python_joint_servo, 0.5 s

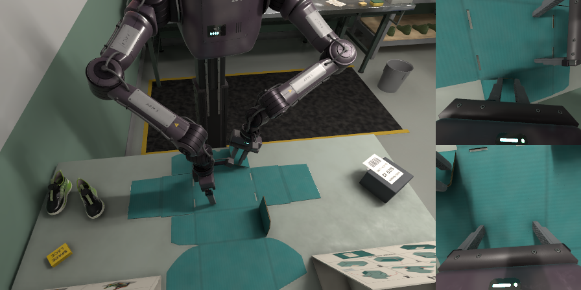R joints 72 39 -104 86 -56 -8 55, 476 -157 19, 2 15 -99, 98 -17 -1, 105. L joints 61 26 -94 97 -54 -23 128, 401 -35 48, 8 -35 -93, -36 -88 30, 25. Torso joints 872. Base. Camera 974 -271 839, -63 18 -75, 28 96 -1
right.servo_j([1.249, 0.673, -1.818, 1.505, -0.975, -0.132, 0.964])
right.gripper.move(0.105)
left.servo_j([1.060, 0.456, -1.632, 1.701, -0.936, -0.408, 2.240])
left.gripper.move(0.025)
torso.move(0.872)
base.move(0.000, 0.000, 0.000)

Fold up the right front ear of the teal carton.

right.servo_j([1.276, 0.857, -1.787, 1.751, -1.021, -0.224, 1.223])
right.gripper.move(0.044)
left.servo_j([1.177, 0.342, -1.668, 1.544, -1.026, -0.276, 1.930])
left.gripper.move(0.049)
torso.move(0.873)
